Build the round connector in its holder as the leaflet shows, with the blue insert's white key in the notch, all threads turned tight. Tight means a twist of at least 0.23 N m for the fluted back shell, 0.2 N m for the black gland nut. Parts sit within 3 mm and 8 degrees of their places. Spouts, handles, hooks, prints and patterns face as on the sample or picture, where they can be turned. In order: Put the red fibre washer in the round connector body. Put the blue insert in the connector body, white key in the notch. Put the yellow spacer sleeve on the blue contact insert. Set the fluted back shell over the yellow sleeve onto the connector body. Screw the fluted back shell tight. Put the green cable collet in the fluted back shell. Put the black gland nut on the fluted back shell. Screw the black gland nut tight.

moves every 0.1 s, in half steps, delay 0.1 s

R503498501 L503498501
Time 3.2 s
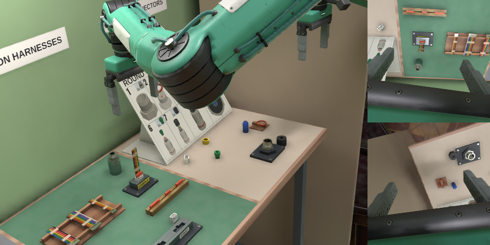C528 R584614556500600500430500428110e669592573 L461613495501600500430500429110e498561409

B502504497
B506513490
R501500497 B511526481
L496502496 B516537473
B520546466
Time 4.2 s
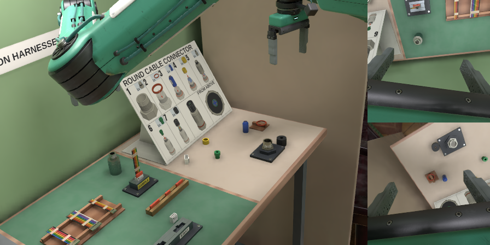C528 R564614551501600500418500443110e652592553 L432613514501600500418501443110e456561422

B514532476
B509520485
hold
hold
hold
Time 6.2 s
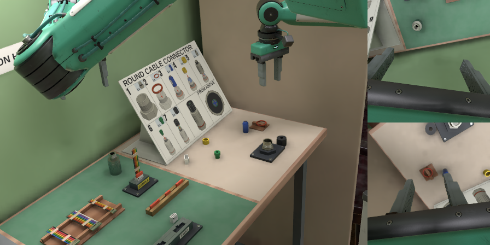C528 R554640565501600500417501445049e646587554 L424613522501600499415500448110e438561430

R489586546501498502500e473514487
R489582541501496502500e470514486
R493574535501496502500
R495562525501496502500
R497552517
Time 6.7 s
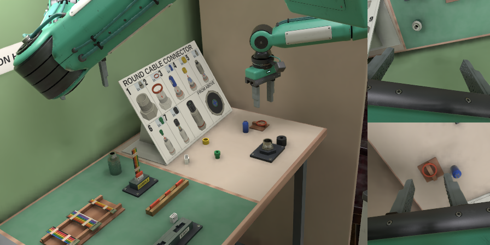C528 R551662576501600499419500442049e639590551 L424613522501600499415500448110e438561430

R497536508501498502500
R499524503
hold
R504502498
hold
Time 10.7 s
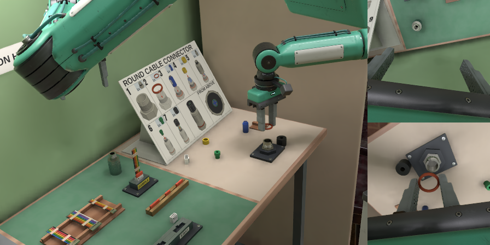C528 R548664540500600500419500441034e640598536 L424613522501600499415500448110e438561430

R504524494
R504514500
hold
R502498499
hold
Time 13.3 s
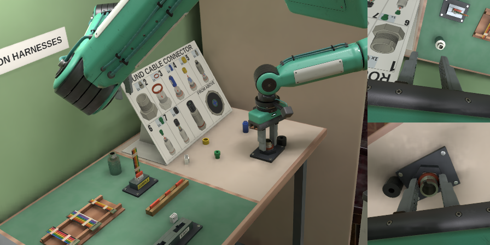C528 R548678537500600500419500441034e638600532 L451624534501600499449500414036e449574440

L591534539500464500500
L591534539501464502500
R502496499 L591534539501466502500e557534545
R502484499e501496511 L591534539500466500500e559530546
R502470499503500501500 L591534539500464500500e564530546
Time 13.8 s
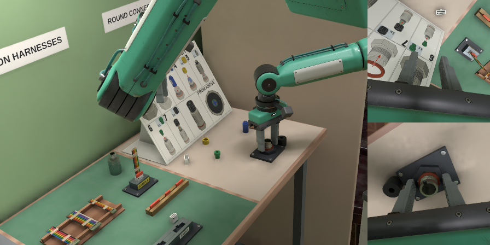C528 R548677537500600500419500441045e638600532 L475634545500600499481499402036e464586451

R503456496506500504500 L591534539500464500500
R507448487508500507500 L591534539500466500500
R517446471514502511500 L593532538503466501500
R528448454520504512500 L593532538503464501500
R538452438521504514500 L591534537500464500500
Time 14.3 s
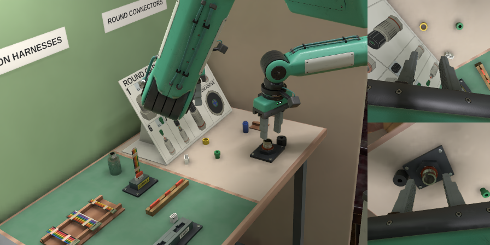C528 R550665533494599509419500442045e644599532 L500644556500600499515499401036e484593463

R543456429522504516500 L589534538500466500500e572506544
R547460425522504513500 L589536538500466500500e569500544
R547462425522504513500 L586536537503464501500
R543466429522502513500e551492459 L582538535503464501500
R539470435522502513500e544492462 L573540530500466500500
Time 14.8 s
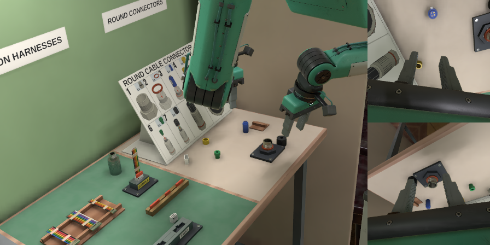C528 R562653514481594529417500445045e661599520 L525654567500600499548499412036e505595475

R531472446523504515500e537492463 L556540523500466500500e548488534
R525476456521504514500 L539538516502466499500e521486528
R516484470517504512500 L521530507502464499500e503488519
R510490479513502507500 L505522502502466499500e495492512
R504494489 L499510498502480499500e495496507
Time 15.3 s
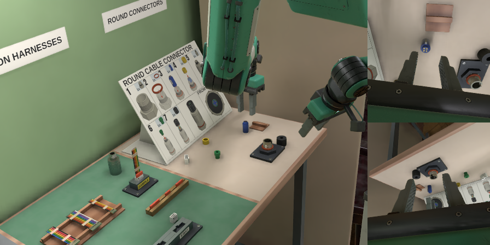C528 R569647503471584546415500448045e671596511 L537665572500600499574499433036e516592483

R502498495503500501500 L498502496e497498504
Le501500502
hold
R499498498
hold
R496498497 L498498496
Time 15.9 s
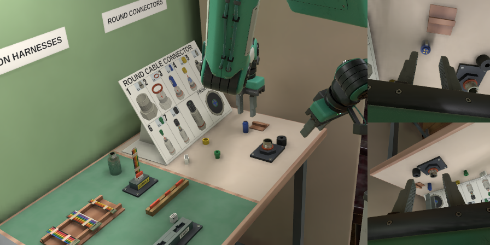C528 R570646502470583548415500448045e672596510 L537666572501600500578499437036e515592483

L498496496
hold
R498500496
hold
hold
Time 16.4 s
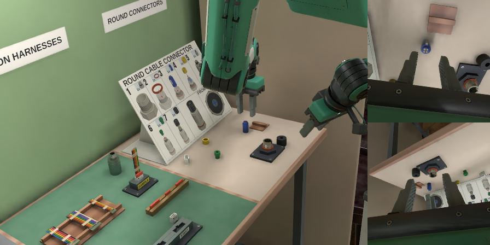C528 R569646502470583548415500448045e671596510 L537665572501600500578499437036e515592483

L497514499
L495530503
L496534502e499490521
L498532501e498490519
L497526499e501492515
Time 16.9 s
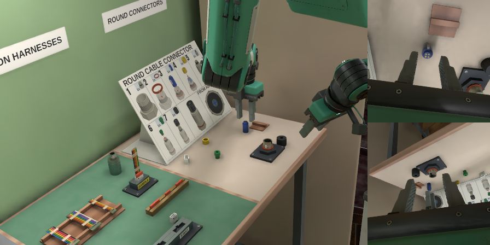C528 R569646502470583548415500448045e671596510 L536671573501600499578499437036e515590485

L501518497e499492512
L499508498e497494508
hold
hold
L498498496500500500480
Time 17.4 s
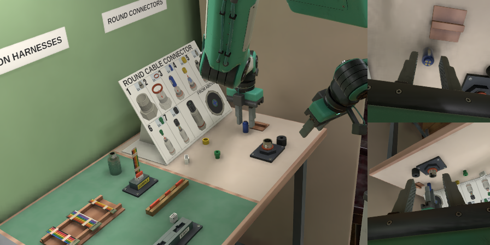C528 R569646502470583548415500448045e671596510 L536676573501600500578499437036e515589488

hold
hold
hold
hold
L499492498
L499484498500502500500
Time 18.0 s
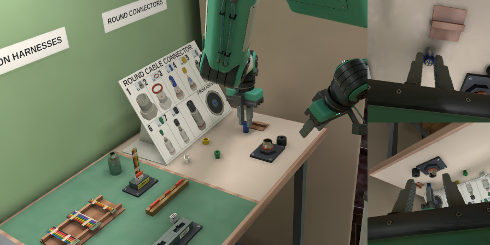C528 R569646502470583548415500448045e671596510 L536675573501600499578499437019e515589488

L501476497500516500500
L501470497500530500500
L502462495500534500500
L503458487500536500500
L506458477500536500500
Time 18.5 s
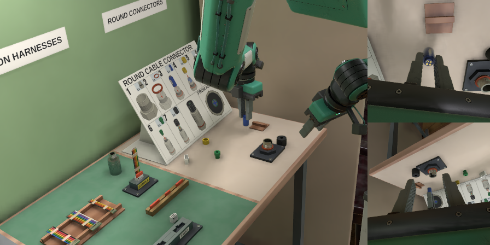C528 R569646502470583548415500448045e671596510 L536668572500600499562499422019e512590486

L510460466500536500500
L515466454500536500500e466512468
L518472446500536500500e464512464
L519478444499536498500
L519482444499536498500
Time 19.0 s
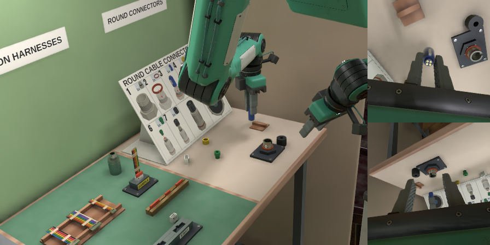C528 R569646502470583548415500448045e671596510 L540658561500600500531500405019e503593477

L519486441500536500500
L519488441500536500500
L519492444499536498500
L518496446499536498500e474502480
L515502454500534500500e475498486
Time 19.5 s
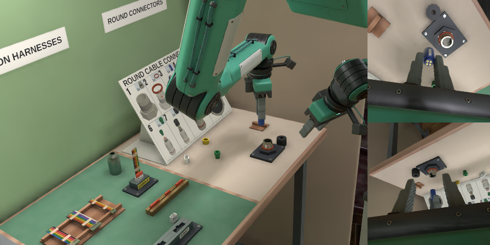C528 R569646502470583548415500448045e671596510 L545656546501600500497500400019e496596467

L512506462500534500500
L510512470500536500500
L507518479500536500500
L503522487500536500500
L500520496500536500500
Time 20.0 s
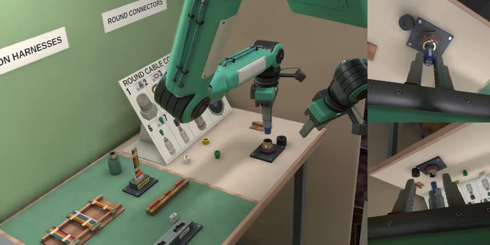C528 R569646502470583548415500448045e671596510 L548659538500600500463500407019e491596464

L500514500500536500500
L500510500500534500500
L501504497499520498500
hold
R501498497 L499498498500500500500
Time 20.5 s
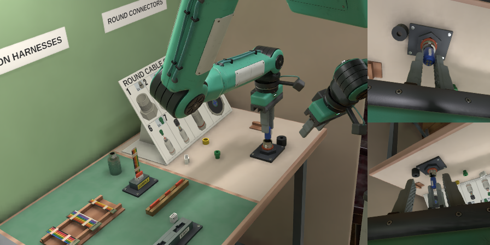C528 R569646502470583548415500448045e671596510 L548662538501600499440500420019e489594467

hold
hold
hold
L502498499
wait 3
L499504498500502500500
L497508499
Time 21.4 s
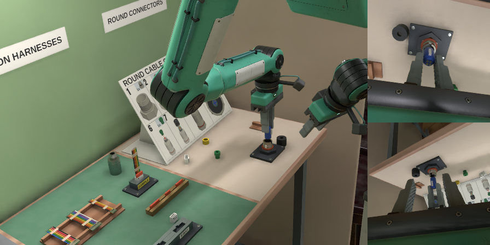C528 R569646502470583548415500448045e671596510 L548662538501600499440500420019e489594467

L499508498e496498506
L499506498
L499506498
L501504497
L501504497
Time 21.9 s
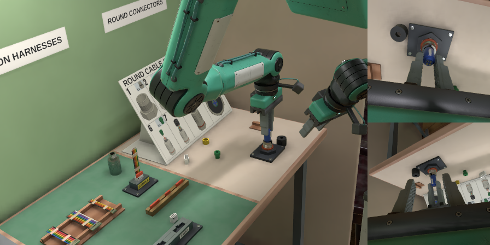C528 R569646502470583548415500448045e671597510 L547665538501600499440500420019e489594468

L501504497
hold
hold
hold
L499504498
L499512498
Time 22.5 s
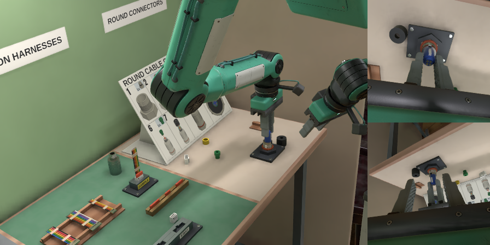C528 R569646502470583548415500448045e671597510 L548666538501600499439500420019e489594468

L499516498
L501514497
L501510497
L499508498
L499506498
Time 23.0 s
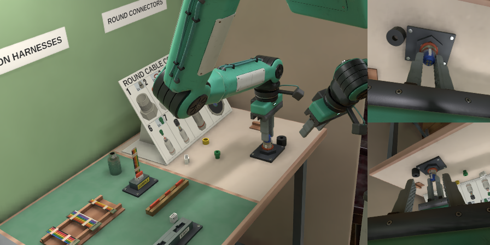C528 R569646502470583548415500448045e671597510 L547670538501600499440500420019e490595467

L502502499500500500511
hold
L501500497
hold
L501496497
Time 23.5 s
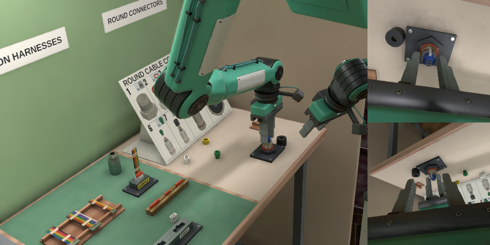C528 R569646502470583548415500448045e671597510 L547671538501600499440499420030e491595467

L499484498
L497470499503500501506
L488462504
L474462511500500500500
L451472523
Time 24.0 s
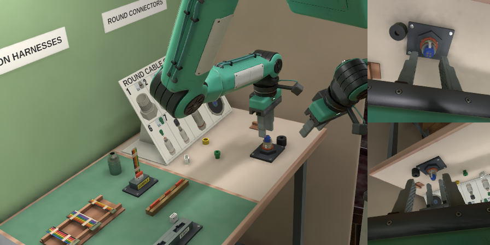C528 R569646502470583548415500448045e671597510 L546664539500600500439500420036e489594467

L431486533e462476514
L416498538
L406504541
L406508541
L408510540
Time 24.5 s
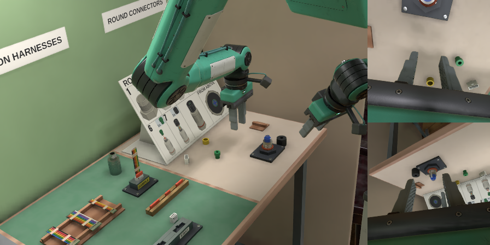C528 R569646502471583548415500448045e671597510 L525663549501600499439500420036e480588470

L414516539
L423520534
L440524528
L456528520e502490521
L476526510
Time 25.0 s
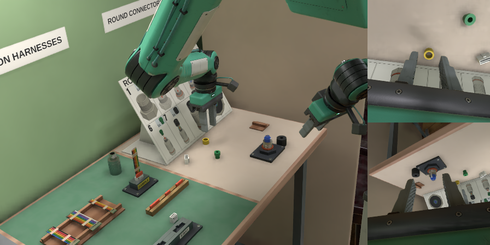C528 R569646502471583548415500448045e671597510 L504669559501600499439500420036e476584474

L490520503
hold
hold
L501498497
hold
L501502497
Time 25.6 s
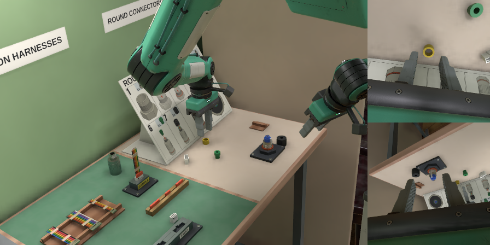C528 R569646502470583548415500448045e671597510 L502672560501600500439500420036e477584476

L502512499
L502522499
L501528497
L501528497
L501522497
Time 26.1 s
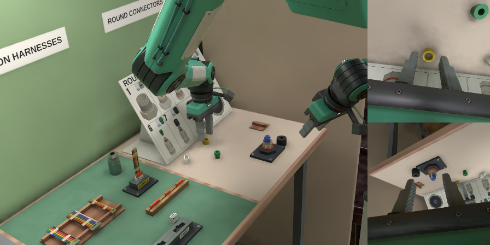C528 R569646502471583548415500448045e671597510 L502677560501600499439500420036e480585477

L501514497
hold
L501502497
L499500498500500500483
hold
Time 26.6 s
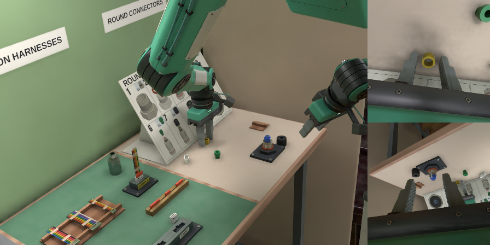C528 R569646502471583548415500448045e671597510 L502681560501600500439500420036e482586478

hold
hold
hold
hold
hold
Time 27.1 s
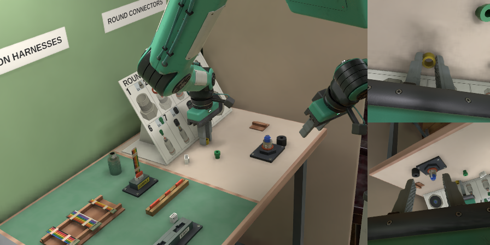C528 R569646502471583548415500448045e671597510 L502681560501600499439500420021e482586478

hold
L501496497500500500497
L501482497
L504466498
L513448495
L527434486e472492485
L552436474e478496482
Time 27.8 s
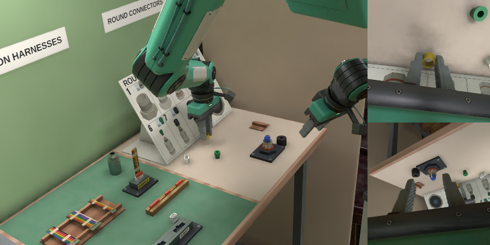C528 R569646502470583548415500448045e671597510 L503674559501600499439500420021e479585476

L576444464
L590456457
L595464454
L597472453
L597478453e528518493
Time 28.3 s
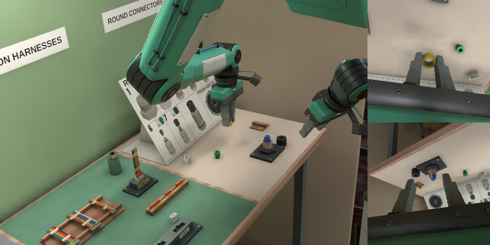C528 R569646502471583548415500448045e671596510 L523660550501600500439500420021e478587470

L590486457e529516496
L579496460e532518497
L559510470
L541520479
L519526488
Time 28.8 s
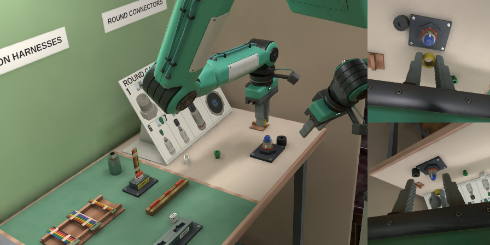C528 R569646502470583548415500448045e671597510 L545658539500600500439500420021e486592468

L506524495
hold
L499502498
hold
hold
L499506498
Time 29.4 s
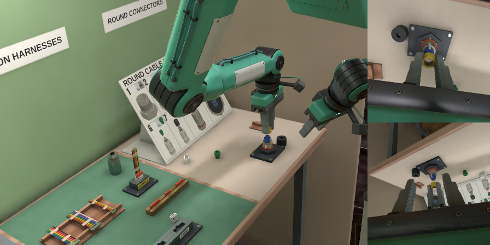C528 R569646502470583548415500448045e671597510 L548663538501600499439500420021e488594468

L497512499
L499512498
L499508498
L501506497
L501504497
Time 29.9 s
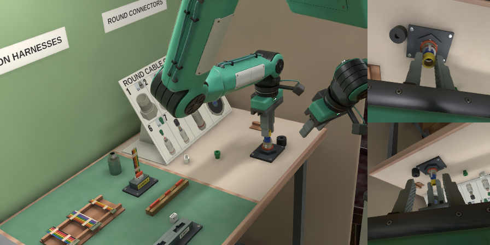C528 R569646502470583548415500448045e671597510 L548666538501600499439500420021e489594467

L499502498
L499502498
L499502498
hold
hold
